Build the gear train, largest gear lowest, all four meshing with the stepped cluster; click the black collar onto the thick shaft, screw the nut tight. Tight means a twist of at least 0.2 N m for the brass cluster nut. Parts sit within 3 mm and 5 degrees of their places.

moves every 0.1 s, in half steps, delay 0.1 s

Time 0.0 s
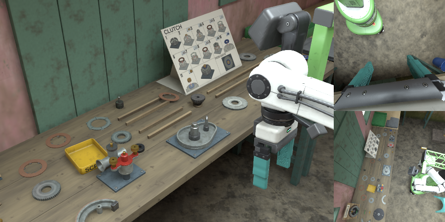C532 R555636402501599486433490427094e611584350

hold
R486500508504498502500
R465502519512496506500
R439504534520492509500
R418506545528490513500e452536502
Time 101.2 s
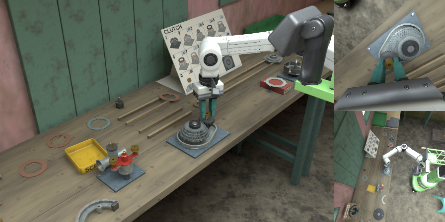C532 R534681532500600500405500468026e616612535

R500508498
hold
hold
R500500500500542500500e504508500
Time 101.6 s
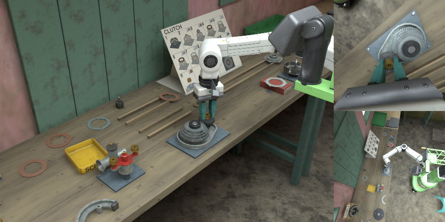C532 R534682531500600500405500468025e616613535

R500502498500586500500
R500502498500606500500
R500502498500608500500
R500502500500608500500
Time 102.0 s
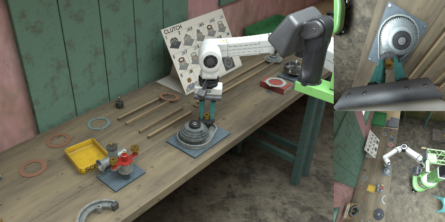C532 R534682531500600500404500526025e616614535

R500500500500608500500e498512498
R500500500500608500500
R498502500500608500500
R500502500500608500500
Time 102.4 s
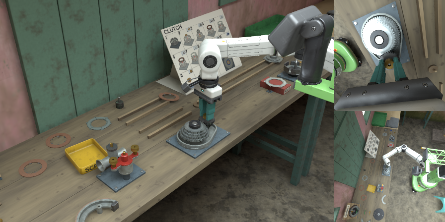C532 R534682532500600500451500587025e616616534

R500502500500608500500
R500502500500608500500
R500502500500608500500e500514498
R500502500500608500500
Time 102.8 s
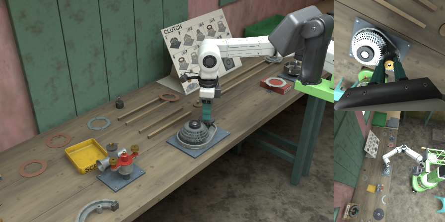C532 R534682532500600500528500596025e616617534

R500502500500608500500
R500502500500608500500
R500500500500608500500
R500500500500608500500e504516498
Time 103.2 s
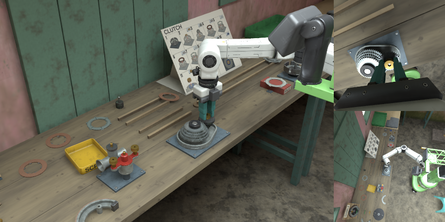C532 R534682532501600500588500548025e616619534

R500502500500608500500
R500502500500608500500
R500502500500608500500
R500502500500608500500
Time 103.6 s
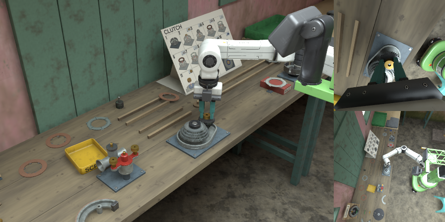C532 R534682532500600500596499471025e616622533

R500502500500608500500e502518496
R500502500500608500500
R500500500500600500500
R500500500500564500500
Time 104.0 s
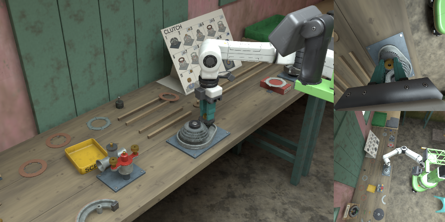C532 R534682532500600499547500412025e617625533

hold
R500500500500504500500
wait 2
R500502500500500500510
R500502500500500500508
hold
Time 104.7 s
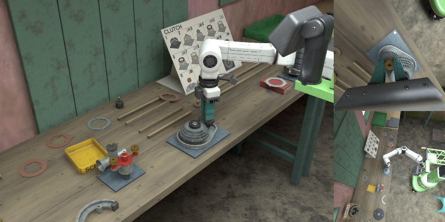C532 R534682532500600499529500404025e617626533

hold
R500500500500492500500
R500498500500454500500
R500498500500412500500
